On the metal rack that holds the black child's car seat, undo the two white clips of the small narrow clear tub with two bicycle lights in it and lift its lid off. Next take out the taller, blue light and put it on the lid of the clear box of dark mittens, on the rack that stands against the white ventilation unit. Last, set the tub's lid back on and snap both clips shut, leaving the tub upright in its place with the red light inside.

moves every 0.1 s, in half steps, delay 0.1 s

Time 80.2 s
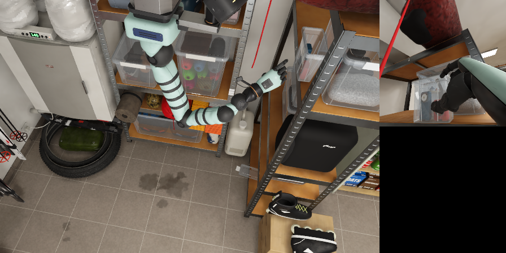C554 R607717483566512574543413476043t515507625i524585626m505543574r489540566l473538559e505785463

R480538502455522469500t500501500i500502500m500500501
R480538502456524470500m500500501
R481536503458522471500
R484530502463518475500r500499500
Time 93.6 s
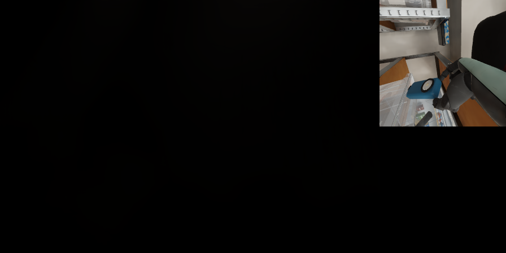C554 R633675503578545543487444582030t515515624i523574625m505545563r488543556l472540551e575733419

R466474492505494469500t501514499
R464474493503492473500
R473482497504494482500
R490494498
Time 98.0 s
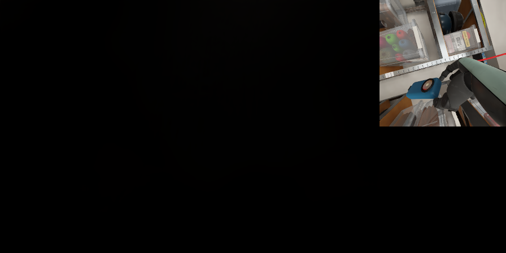C554 R584772496546560565460449576030t514515624i523575626m505545563r488543556l472540551e540789382

B548542566
B550544568
B552545570
B553546572
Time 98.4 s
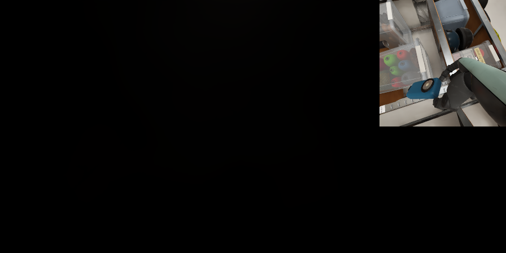C554 R553772532532560573445449566030t514515624i523575626m505545563r488543556l472540551e533789412

B553546573
B552547572
B552546571
B551544569
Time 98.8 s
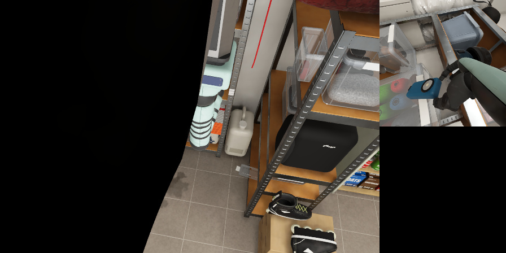C554 R512772563515560578431449552030t514515624i523575626m505545563r488543556l472540551e520789441

B548542566
B545540563
B543537559
B540533553
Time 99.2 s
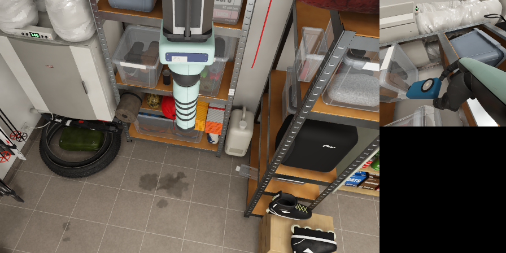C554 R476772580501560580423450540030t514515624i523575626m505545563r488543556l472540551e507789459

B536529547
B531526541
B526522535
B520517528
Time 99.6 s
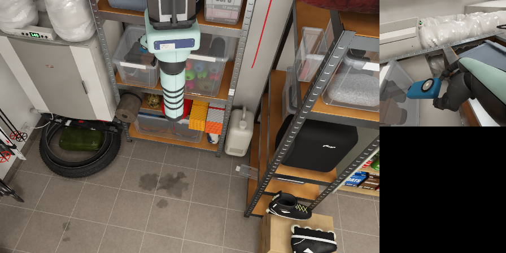C554 R446772590490560579419449529030t514515624i523575626m505545563r488543556l472540551e492789475

B515512520
B509507512
hold
hold
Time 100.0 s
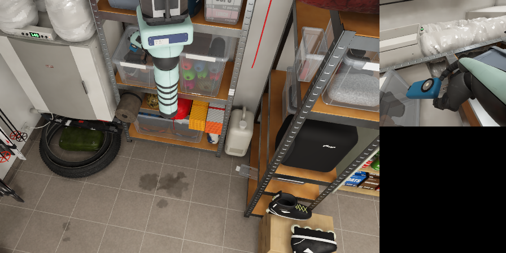C554 R434772592486560578417449524030t514515624i523575626m505545563r488543556l472540551e485789481

hold
hold
hold
R495506507492510499500
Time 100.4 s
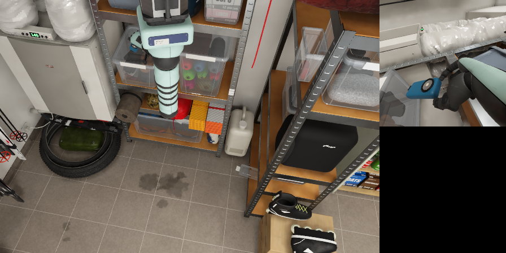C554 R434772592486561578417449524030t514515624i523575626m505545563r488543556l472540551e485789481

R489514515485522495500
R485518515480526496500
R485520513478526495500
R488518512481522494500
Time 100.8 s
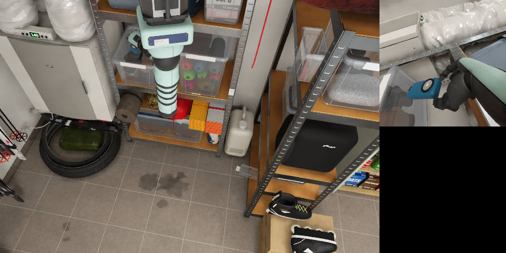C554 R432776594499570572421455542030t514515624i523575626m505545563r488543556l472540551e483789482

R491516511485520495500
R493514512485520495500
R491514511485518495500
R491512511486518496500
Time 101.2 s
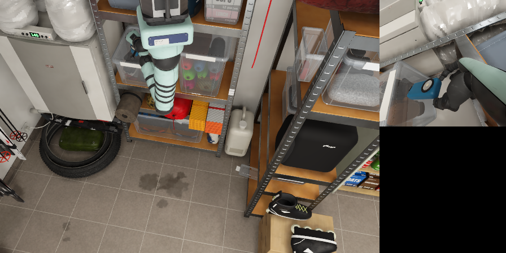C554 R430780597512579560428465560030t514515624i523575626m505545563r488543556l472540551e477788488

R491514511486518496500
R490516513485520495500
R490518513483522495500
R487518514481522494500
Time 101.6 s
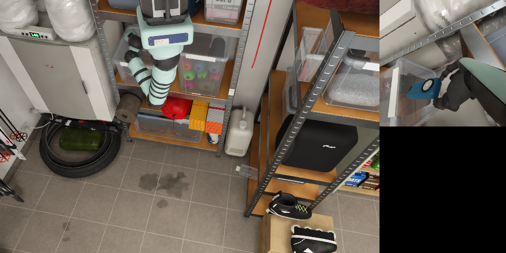C554 R429784599522585548437474573030t514515624i523575626m505545563r488543556l472540551e465784497

R488520519479524493500
R486522522477528492500
R488524532479526493500
R492526544483520495500
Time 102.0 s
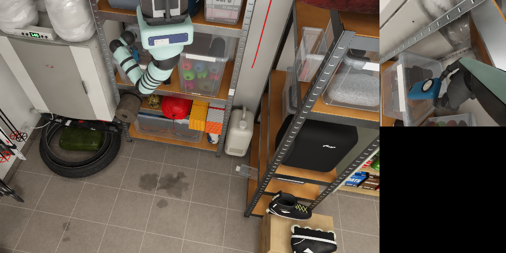C554 R426788602532589532449488585030t514515624i523575626m505545563r488543556l472540551e453777507

R500526555488512497500
R503522558496506498500
R506522551500502500500
R504518537
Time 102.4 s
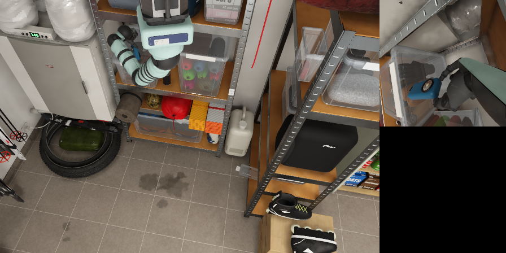C554 R427794615537590522457495590030t514515624i523575626m505545563r488543556l472540551e449770517

R502516520
R500516509
R500516504
R501516503
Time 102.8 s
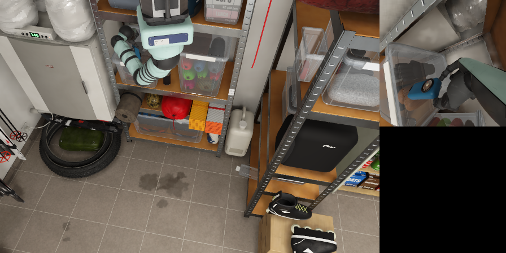C554 R427798618536590523456495590030t514515624i523575626m505545563r488543556l472540551e451771517

R502512501
R501508498
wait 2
Rt504512499
R501504498t502506499i500494499
R500502500t500499500i500501500
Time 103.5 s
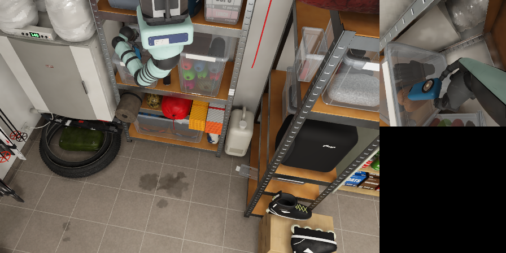C554 R427799618536590523456494590029t513516624i523575626m505545563r488543556l472540551e451772517

hold
R498502499
Rt500499500i500501500
Ri500502500
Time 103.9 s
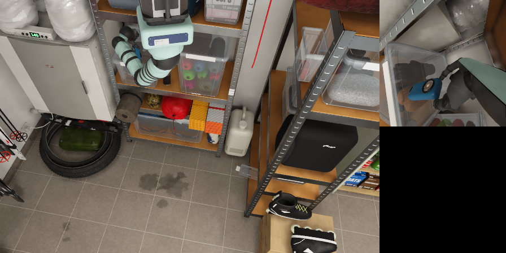C554 R427799618536590523456495590032t513514624i523576626m505545563r488543556l472540551e451771517

Rt501495500i501506500m500500501r500500501l500500501
Rt502493500i501508500m500499505r500499505l500499504
Ri501507500m500498507l500499504
Rm500499507r500499505l500499505
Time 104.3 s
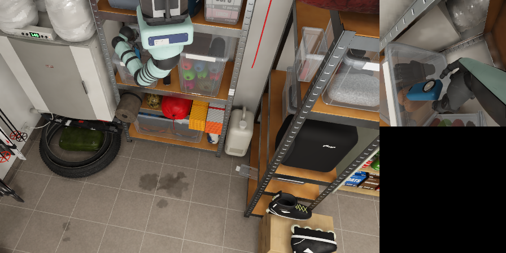C554 R427799618536590523456495590042t514507624i524585626m505543567r488542560l473539554e451771517

Rm500500506r500499505l500499504
R500498500r500499505l500499504
R500486500t500501500r500499503
R500476496m500500501
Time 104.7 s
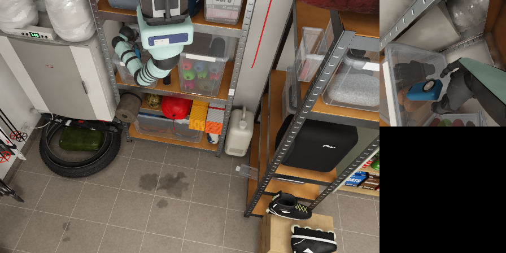C554 R427798618536590523456495590044t515506624i524586626m505543573r489541565l473538559e451771517

R499474487502498501500
R499480471505496504500
R503492443510494507500
R504502417513492510500
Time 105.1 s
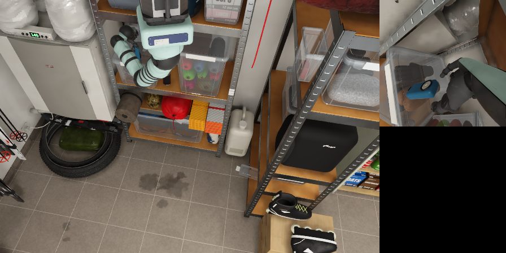C554 R426793614533590527454491589043t515507624i524586626m505543574r489540566l473538560e451772516

R508508403514490513500
R514508403514492513500i500499500
R533518405509498510500t501504500i500496500
R554526412501504512500
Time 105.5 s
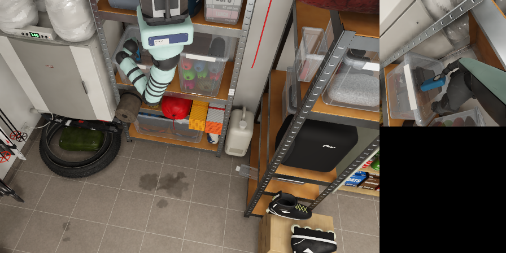C554 R429795593523590538451478584043t515507624i524585626m505543574r489540566l473538560e463784497

R578536423495512511500t500504500i499496500
R591540433489518510500t500503500i500496500
R596542439485520509500t500503500
R595544441485522509500t500500501
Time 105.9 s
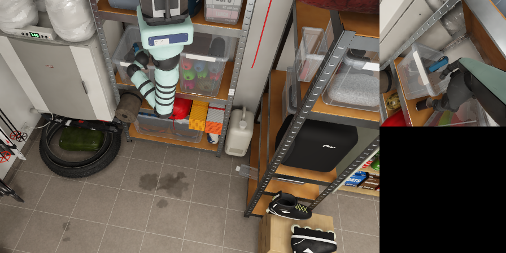C554 R449804575519594530463479590034t515512624i523579626m505543574r489540566l473538560e482790477

R595546441486526511500t500505500i500494499m500500499r500500499l500500499
R596546439485530513500t500501500i500499500m500500501r500500501l500499500
R594550439486536518500t500503500i500497500m500501500r500500501l500500499
R590554439489544521500t500499500i500503500m500500501l500500501
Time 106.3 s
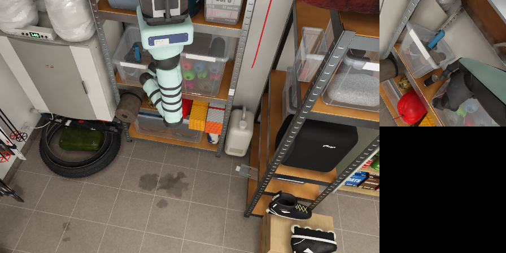C554 R467813563514597517483486597031t515515624i523577626m505543574r489540566l473537559e491789465

R581556439491554526500i500502500
R571556442491562531500
R560554448494564534500
R553550453496566535500
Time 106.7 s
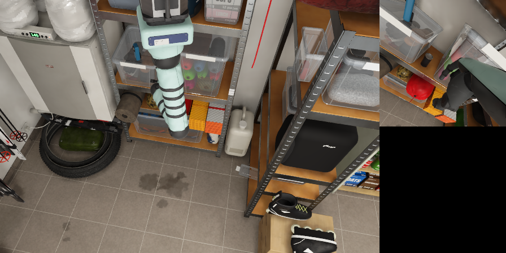C554 R483825549498600507527494596032t515514625i523578626m505543575r489540566l473537560e499785447

R548550455496568533500
R546550455496568533500
R547552453495566533500
R546550455496566533500
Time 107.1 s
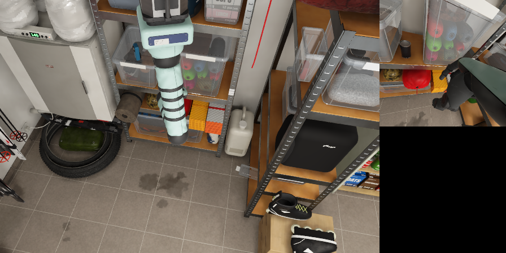C554 R494837538473596511574513566032t515514625i523578626m505543575r489540566l473537560e496781434

R544548460497564531500
R539546460498562530500
R538546464501564527500
R539548465503566528500
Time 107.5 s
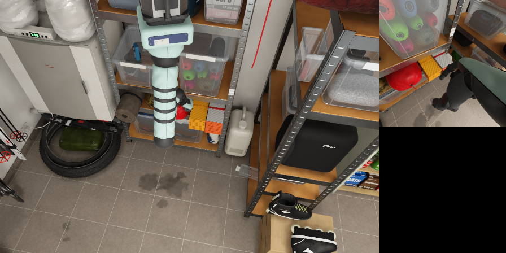C554 R502846531461589524590531531032t515514625i523578626m505543575r489540566l473537560e483779429

R538550468504568526500
R536550472507572525500
R537550475507572525500
R534550478505572524500
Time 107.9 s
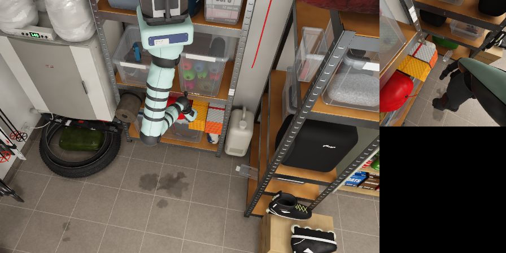C554 R511858524464579551583551479032t515514625i523578626m505543575r489540566l473537560e464779435

R533550479506570522500
R532550477506570520500
R529550478506572522500
R530550481507572523500
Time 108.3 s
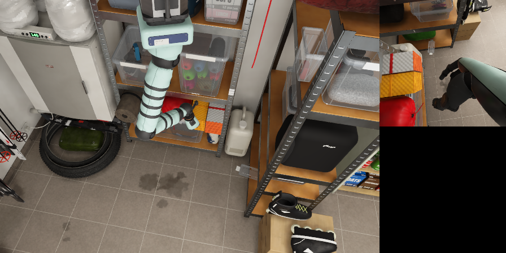C554 R517868521481572567557563447032t515514625i523578626m505543575r489540566l473537560e460781441

R530550481507572523500
R530548481506570522500
R530546482506568522500
R529546484506566522500
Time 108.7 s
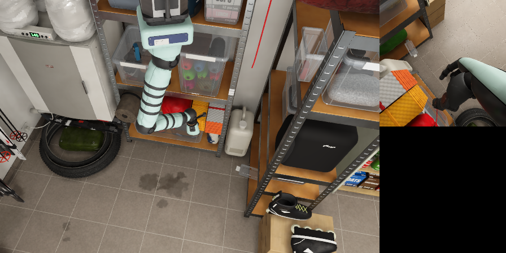C554 R526880517511567574505574433032t515514625i523578626m505543575r489540566l473537560e460784454

R523538486505558519500
R517528490503544514500
R510518493500526509500
hold
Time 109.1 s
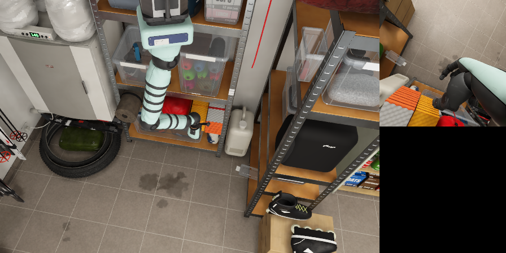C554 R530886515528567569476574438032t515514625i523578626m505543575r489540566l473537560e463786459

hold
hold
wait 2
R500504500
R500512500e500510500
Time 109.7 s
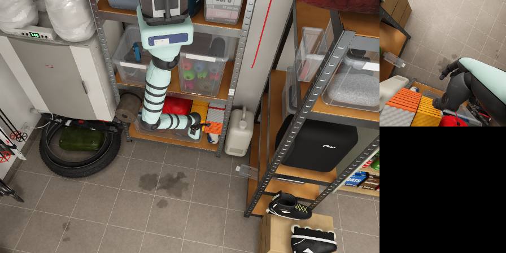C554 R531887514528567568474574438032t515514625i523578626m505543575r489540566l473537560e464786460

R500518500e498520499
R500522500e498526499
R500528500e498530499
R500536500e498536499
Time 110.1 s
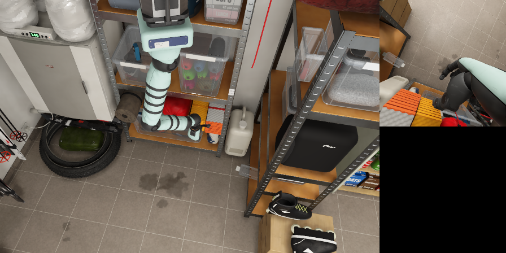C554 R531890514528567568474574438032t515514625i523578626m505543575r489540566l473537560e464790460

R500542500e500540500
R500546500e502542501
R500550500e505542502
R500548500e504542502
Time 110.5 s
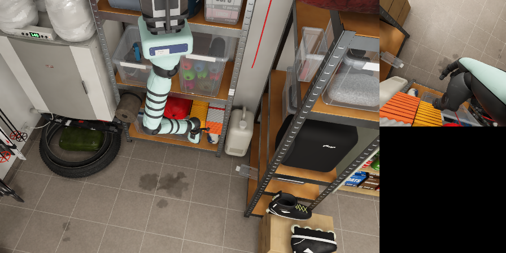C554 R531901514528567568474574438032t515514625i523578626m505543575r489540566l473537560e464801460

R502544501e502542501
R500540500e500542500
R500540500e498540499
R500540500e498540499
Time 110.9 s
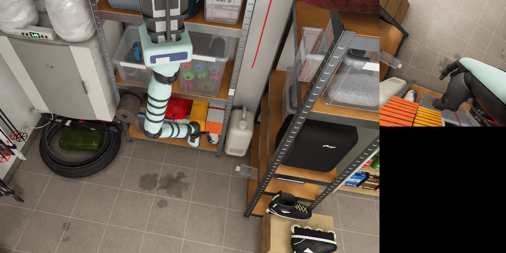C554 R531910514528567568474574438032t515514625i523578626m505543575r489540566l473537560e465808460

R500540500e500540500
R500538500e498540499
R500540500e500540500
R500540500e500540500
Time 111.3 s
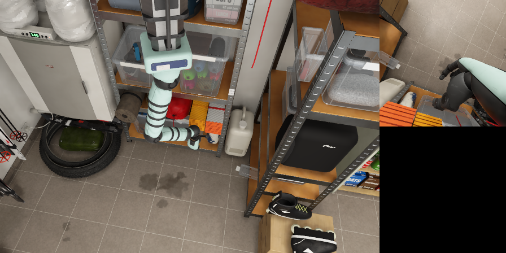C554 R531919514528567568474574438032t515514625i523578626m505543575r489540566l473537560e465817460

R500538500e498540499
R500542500e500542500
R500542500e500542500
R502542501e500542500
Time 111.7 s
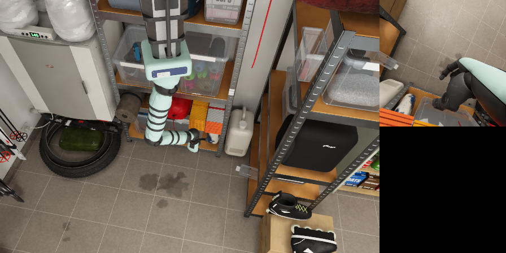C554 R531928514528567568474574438032t515514625i523578626m505543575r489540566l473537560e465826460

R500542500e498542499
R500544500e500542500
R500542500e500540500
R500540500e498540499
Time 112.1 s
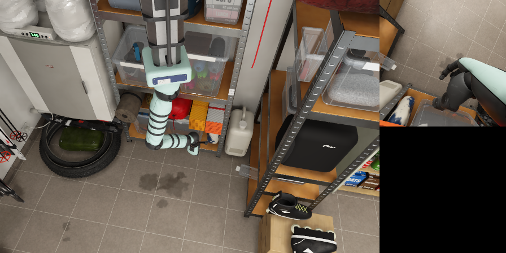C554 R531938514528567568474574438032t515514625i523578626m505543575r489540566l473537560e465838460

R500542500e498542499
R498542499e498542499
R500542500e500542500
R500540500e498540499
